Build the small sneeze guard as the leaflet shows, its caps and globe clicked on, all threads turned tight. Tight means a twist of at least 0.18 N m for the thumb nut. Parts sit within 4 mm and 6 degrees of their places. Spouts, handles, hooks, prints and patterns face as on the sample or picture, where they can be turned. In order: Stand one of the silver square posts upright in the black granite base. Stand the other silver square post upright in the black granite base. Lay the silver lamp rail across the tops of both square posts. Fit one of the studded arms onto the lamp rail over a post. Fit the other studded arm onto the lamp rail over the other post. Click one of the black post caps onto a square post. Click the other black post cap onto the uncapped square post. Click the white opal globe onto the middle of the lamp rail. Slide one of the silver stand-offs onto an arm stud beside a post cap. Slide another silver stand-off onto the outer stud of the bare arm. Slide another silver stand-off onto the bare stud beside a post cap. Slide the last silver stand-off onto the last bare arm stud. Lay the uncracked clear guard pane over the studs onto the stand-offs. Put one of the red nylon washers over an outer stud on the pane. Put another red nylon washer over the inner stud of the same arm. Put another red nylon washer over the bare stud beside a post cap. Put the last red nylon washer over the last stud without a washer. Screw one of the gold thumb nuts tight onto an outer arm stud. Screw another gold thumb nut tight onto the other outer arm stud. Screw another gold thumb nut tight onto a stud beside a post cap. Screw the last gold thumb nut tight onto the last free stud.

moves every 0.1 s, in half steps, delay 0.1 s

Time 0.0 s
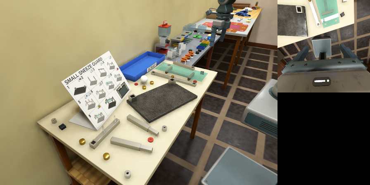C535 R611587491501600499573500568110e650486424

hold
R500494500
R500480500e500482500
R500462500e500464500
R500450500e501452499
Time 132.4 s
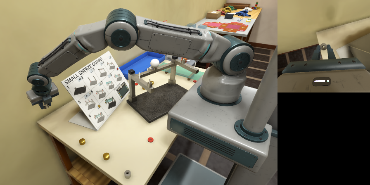C535 R388623405466588533570500571023e487533378

R518386505500504500500
R535390510500508500500
R556402517498514499500
R576418521498518499500
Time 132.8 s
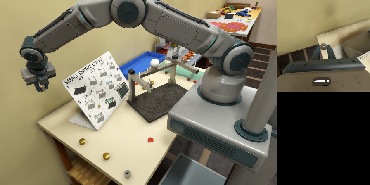C535 R394600407468588534574501567023e495515378

R594436527500522497500
R603446531500524497500
R606452530498524499500
R606454530498524499500
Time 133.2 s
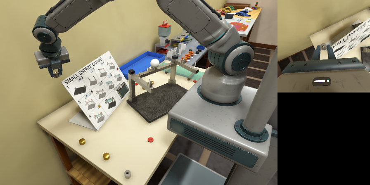C535 R411589412473589538582501557023e504502376

R609458533500526497500
R611466534500526497500
R612478532498526499500
R614490533500528500500
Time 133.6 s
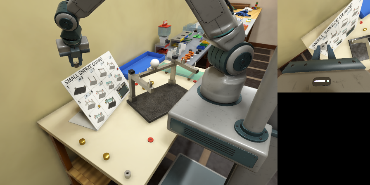C535 R437581419481589541592501539023e522485375

R615504534501528498500
R614518533501526498500
R614526533503526500500
R614528533503524500500
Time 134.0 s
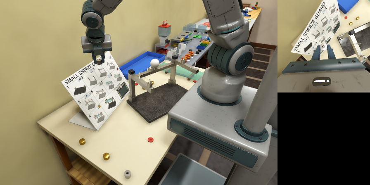C535 R460583425489589545598501521023e533478375

R612526532503524500500
R612526532502524501500
R612528532503526502500
R609528530504524501500
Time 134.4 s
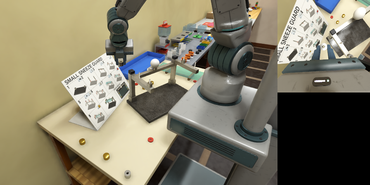C535 R483589432496588547600502504023e541475375

R589522526503520500500
R567516520503516500500
R541510512
R519504504500504500500
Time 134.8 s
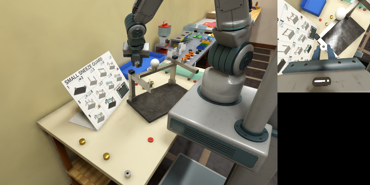C535 R498593436502587549600502493023e543474374

R506500502
hold
hold
hold
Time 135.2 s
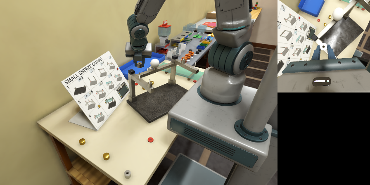C535 R499593436502587549600502492023e544474375

R498518496
R499534494
R499538494501500498500
R499526494
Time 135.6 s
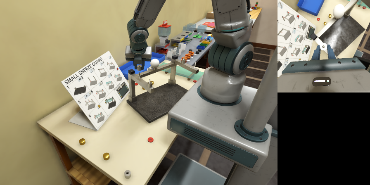C535 R499598435502587549600502492023e538476372

R500518500
R500514500
hold
R500502500
